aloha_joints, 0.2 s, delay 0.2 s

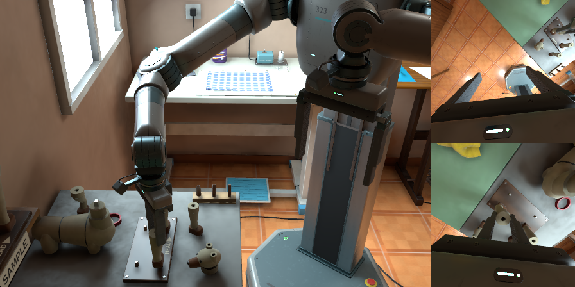R joints 65 24 -79 71 -112 83 67, 698 -166 113, 0 0 -100, -35 -94 0, 39. L joints 102 43 -88 102 -79 98 -119, 597 233 457, 0 0 -100, 0 -100 0, 128. Torso joints 837. Base. Camera 1258 498 920, -66 -54 -52, -64 77 0
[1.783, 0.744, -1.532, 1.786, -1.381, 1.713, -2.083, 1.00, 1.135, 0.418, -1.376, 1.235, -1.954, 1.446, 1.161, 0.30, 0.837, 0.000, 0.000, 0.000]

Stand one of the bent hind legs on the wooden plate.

[1.783, 0.744, -1.532, 1.785, -1.380, 1.713, -2.083, 1.00, 1.123, 0.407, -1.382, 1.209, -1.961, 1.432, 1.151, 0.22, 0.837, 0.000, 0.000, 0.000]
